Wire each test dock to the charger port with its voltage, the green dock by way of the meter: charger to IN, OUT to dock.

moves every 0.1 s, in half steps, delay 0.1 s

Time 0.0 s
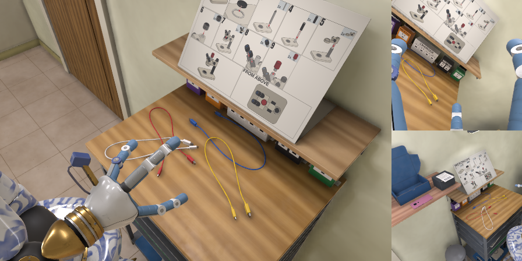C549 R487613330565507576576485437142t500418647i571541647m429541647e388584333

hold
R507500504t500506500i495497500m505497500
R516500508t500512500i490494500m510494500
R516500508t500511500i490494500m510494500
Rt500509499i491495499m509495499
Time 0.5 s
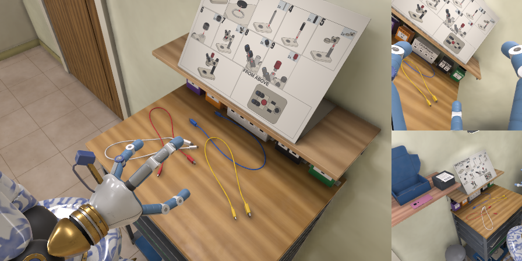C549 R489613332564507576576485437126t500429647i561535647m439535647e389584332

Rt500506500i491495500m509495500
Rt500505500i490495500m510495500
Rt500506500i490494500m510494500
Rt500507500i490494500m510494500
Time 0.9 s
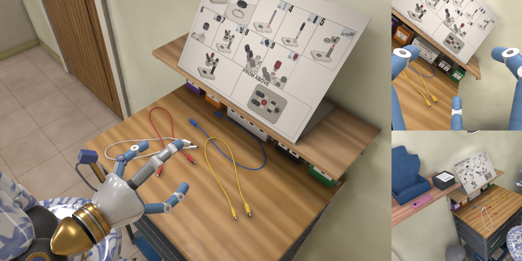C549 R489613332564506576576485437103t500437647i550529647m450529647e389584332

Rt500508500i490494500m510494500
R502496501t500508500i490494500m510494500
R502484501t500508500i490494500m510494500e500484500
R500468500t500508500i490494500m510494500e503466500
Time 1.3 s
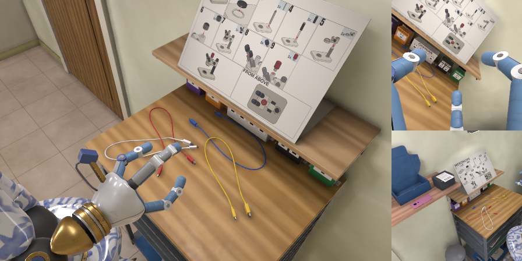C549 R489612332564506576576485437078t500447647i538522647m462522647e389583332

R500456500t500508500i489494500m511494500e500456500
R500448500t500511500i494497500m506497500e497458500
R500448500t500512500i495497500m505497500e497458500
R500452500t500512500i497498500m503498500e499458502
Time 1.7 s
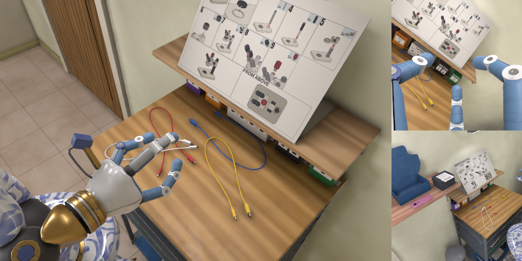C549 R489601332564507576576485437055t500460647i529517647m471517647e389574333

R500458500t500501499i497498499m503498499e502458501
R500460500t500507498i489494496m511494496e503458500
R500460500t500501500i499500500m501500500e501458498
R501460498t500504501i502501501m498501501e501458498
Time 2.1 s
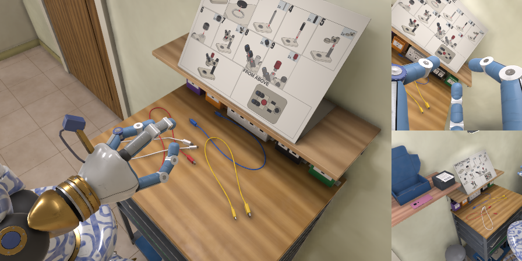C549 R489592332564507576576485437039t500467646i522513645m478513645e389565333

R500468500t500499500i503501501m497501501e504458498
R500484500t500506498i493496497m507496497e504470498
Rt500502500i501501500m499501500
Ri503502501m497502501
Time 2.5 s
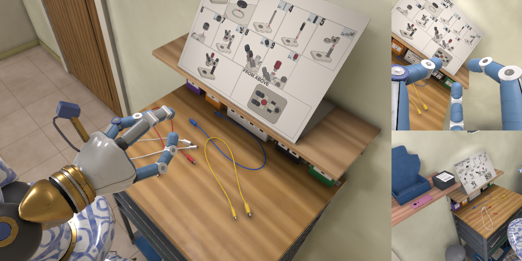C549 R489588332565506576576485437037t500470645i521512645m479512645e389559332

hold
hold
hold
R503500500502500501500
R513506497502502507500
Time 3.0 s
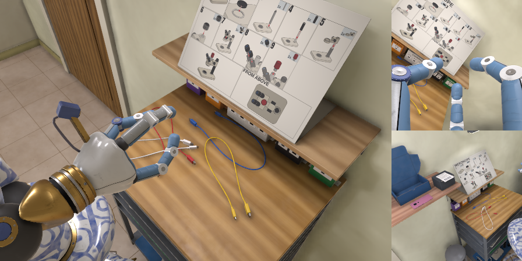C549 R489588332564506576576485437044t500469646i526515646m474515646e390559332

R528514497504506514500
R545524496505512522500
R559534497509516530500e524492481
R572546497511520537500e530490476
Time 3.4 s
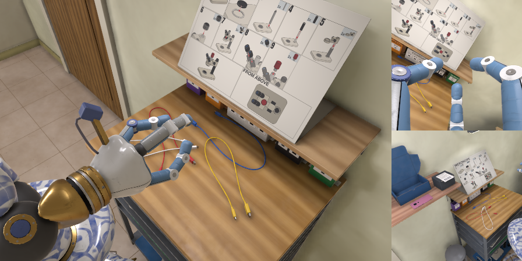C549 R499593331568513572573499431044t500469646i526515646m474515646e394557330

R585558498514526543500e540490473
R592568501515532548500e547492474
R597578505516536552500e554492475
R599586509518542554500
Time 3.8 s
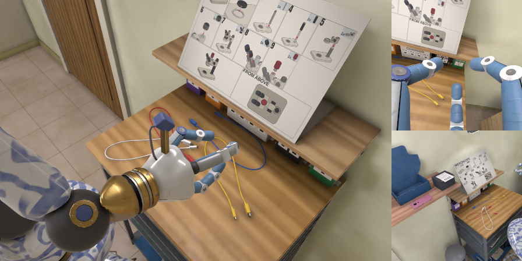C549 R518608331574531560552530420044t500469646i526515646m474515646e405555324

R597594515519548552500
R590602523519554552500
R580606529520560551500
R569608536519566547500
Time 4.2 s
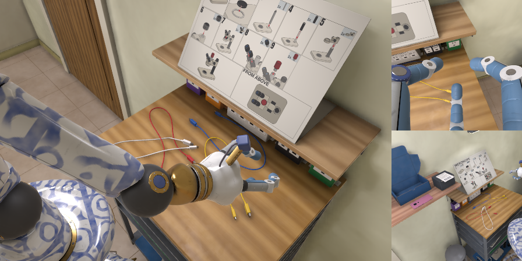C549 R538629334576552538505554416044t500469646i526515646m474515646e421555320

R552608543517570542500
R536606551516572537500
R520602551519578531500e590526520
R506594544521584525500e588532526
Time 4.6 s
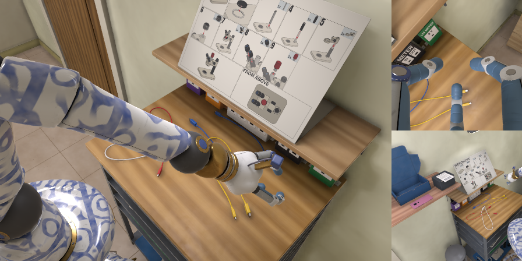C549 R547653343571570508450558436044t500469646i526515646m474515646e440560322

R498582534523590516500e582538529
R488576527522588508500e577540532
R482566519521586499500e570542532
R479556513516580493500e561542532
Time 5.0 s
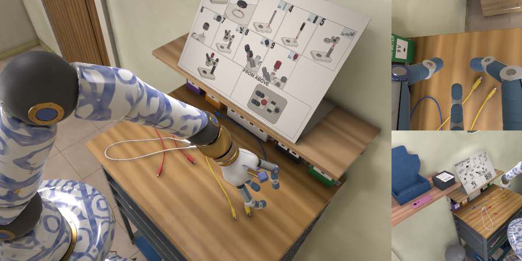C549 R545669348561576479421561490045t500469646i526515646m474515646e456568328

R474548512513576490500e554542535
R470542514511568486500e547542534
R467534512507562482500e541540532
R468528510504554483500e535538529
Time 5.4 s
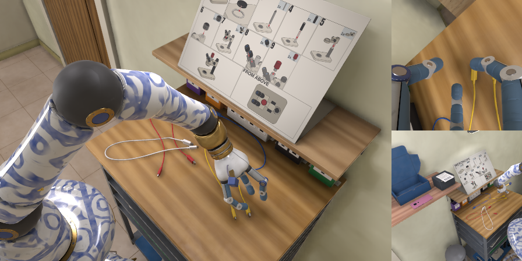C549 R539678350552573456434567534045t500469646i526515646m474515646e466576335

R471522510503546484500e530532527
R475516508501536486500e522528523
R478512505500528487500e518524520
R483508504499522489500e514518514
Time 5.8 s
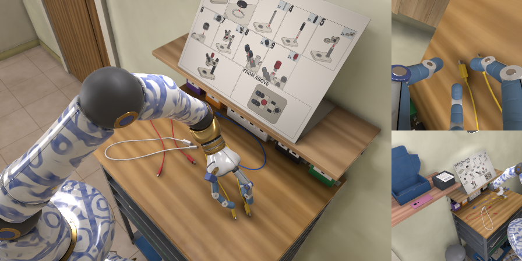C549 R533682352546569444454573551045t500469646i526515646m474515646e471582339

R490504502498514493500
R494502501500506497500
hold
R500500500
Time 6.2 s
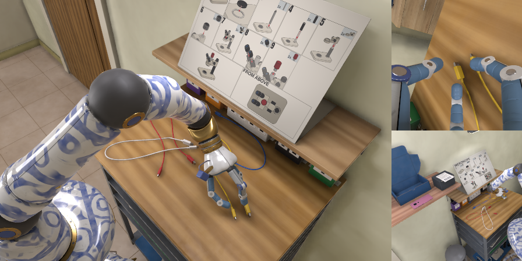C549 R532683352545567441460574554045t500469646i526515646m474515646e472584341

hold
hold
R507504501t500506500i495497500m505497500
R522510502t500508500i494496500m506496500
R532518503t500507498i491495497m509495497
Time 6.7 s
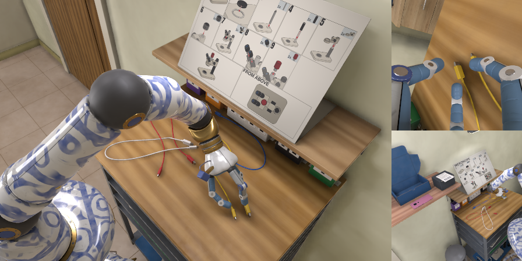C549 R534684352545567441460574554036t500474646i523513647m478513647e474585341

R537526502t500501500i499499500m501499500
R530532501500498500500t500502500i499499500m501499500
R517532498t500509497i490494496m510494496
R507524498t500501501i499500501m501500501
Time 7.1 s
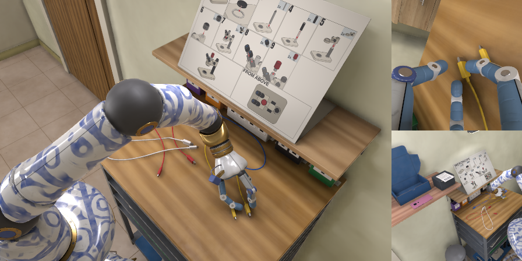C549 R540690352545567441459574553024t500480645i517510645m483510645e478591343

R501518498500500500500t500502499i497498499m503498499
R501512498t500509496i489495495m511494494
Rt500517492i480489488m520488488
Rt500511495i486492492m514492492
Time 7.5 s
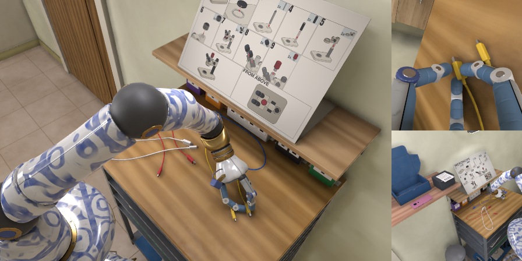C549 R540692352545567440459574553006t500489642i511504642m490505642e479593343

Rt500509496i484494490m515493491
R499500502t500513493i477491484m521490486
hold
R499502502
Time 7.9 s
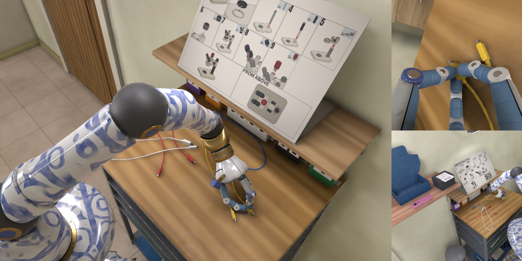C549 R540693352545567441459574553004t500491641i511503642m491504641e479593343

hold
R499502502i476492483
hold
R499502502
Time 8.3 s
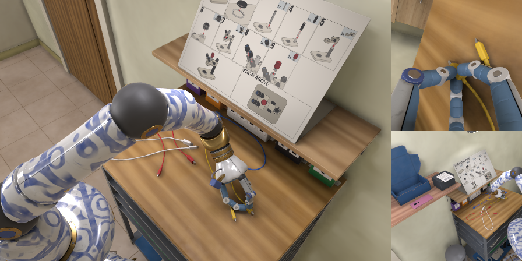C549 R540693353545567440460575553004t500491641i511503642m491504642e479593344

R499504502
hold
R499504502
hold
R499502502
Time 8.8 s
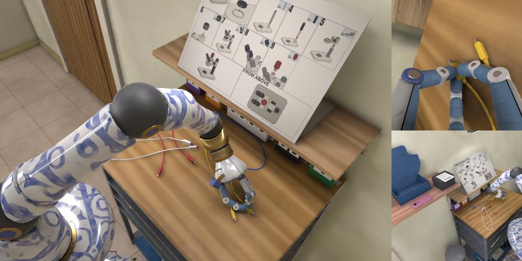C549 R540693353545566440460575553004t500491642i511503642m491504642e479593344

R499496502
R499488502i475493483m521491485
R497476503
R497470503
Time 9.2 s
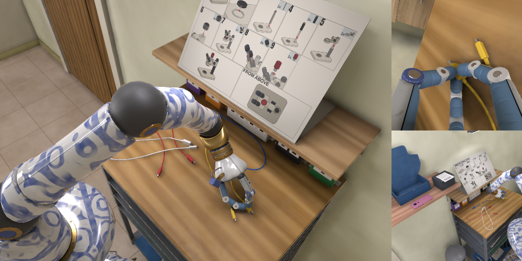C549 R539690353545567441460574553003t500492641i511503642m491504642e478592343

R497478503
hold
Ri474493482
hold
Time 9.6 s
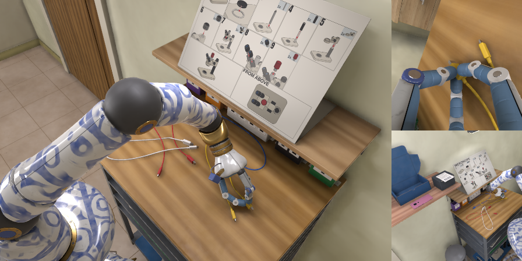C549 R539688354545567441459574553003t500492641i511503642m491504642e477590343

R500496500500498500500i474494482m521491485
R502486501496490502500
R502474501492480504500t501510494
R502466501489472504500
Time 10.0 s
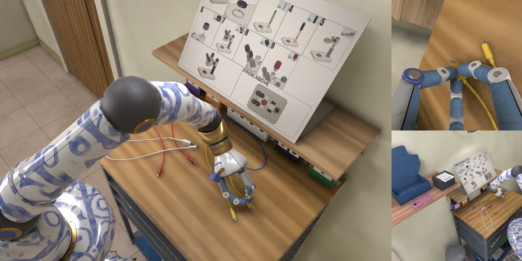C549 R540685354548566442455575548003t500492641i510503642m491504642e475588343

R503460503486466504500
R505460504483464504500
R506462505482466503500e480476486
R505466504480466502500t501510494i473494482
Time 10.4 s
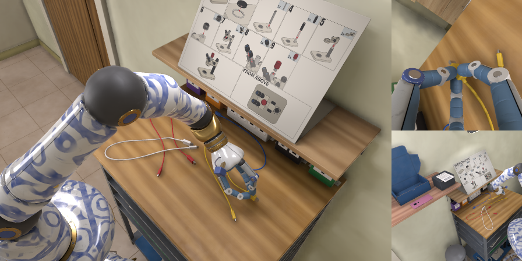C549 R541677355560561448443578526003t500492641i510503642m491504642e470581340

R506470502480466502500t501510494m522491485
R503474505479468501500i473494481
R503478505477468499500t501509494
R503482505476468498500
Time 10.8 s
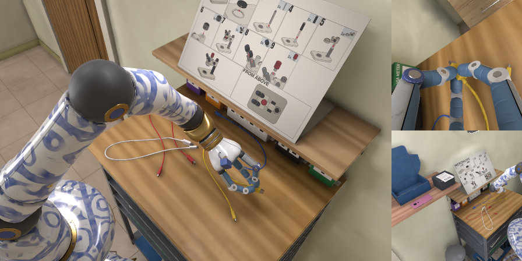C549 R542671356571554455439579499003t500492641i510504643m491504642e466577339

R505482504477468497500t501509495
R503486505475470495500t501509495
R502488504475470495500t501509495
R503490505474470494500
